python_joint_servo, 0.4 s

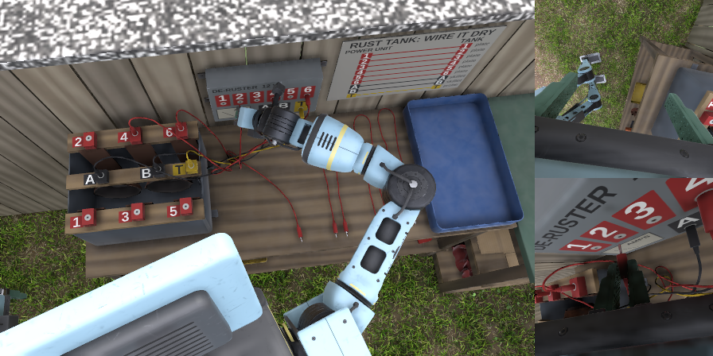R joints 128 64 -106 102 -104 46 -104, 623 -334 1026, 65 20 -73, -32 -81 -50, 11. L joints 144 71 -95 127 -68 102 -53, 356 317 1101, 0 -1 -100, 93 -36 0, 110. Torso joints 433. Base. Camera 123 -149 2075, 28 -15 -95, -45 -89 1
right.servo_j([2.231, 1.112, -1.855, 1.784, -1.817, 0.800, -1.813])
right.gripper.move(0.011)
left.servo_j([2.508, 1.242, -1.664, 2.223, -1.185, 1.778, -0.927])
left.gripper.move(0.110)
torso.move(0.433)
base.move(0.000, 0.000, 0.000)

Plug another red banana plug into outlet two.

right.servo_j([2.223, 1.100, -1.850, 1.743, -1.792, 0.792, -1.849])
right.gripper.move(0.000)
